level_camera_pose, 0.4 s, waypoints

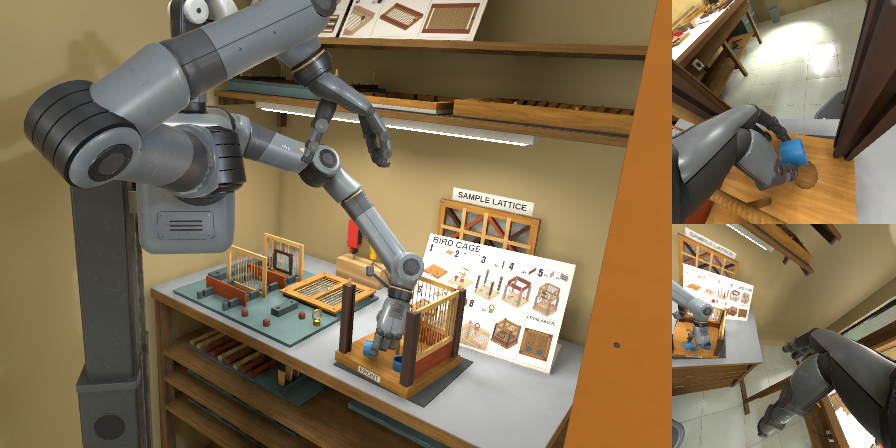R 21 147 875, 0 100 0, 98 0 21, 96, tips 17 -13 122, 29 106 123, 6 107 125, -18 107 121. L 141 691 1230, -21 95 25, 11 -23 97, 18, tips 16 -23 123, 26 -71 125, 6 -45 63, -14 -43 56. Camera 1588, 2 29 96, 100 -6 0
R505537469500600500598500521096t500500500i500500500m500500500r500500500 L535673557479595525511477597018t500500500i500500500m500500500r500500500

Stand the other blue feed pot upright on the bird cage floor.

L536673556476595521499478598003t507468488i497533487
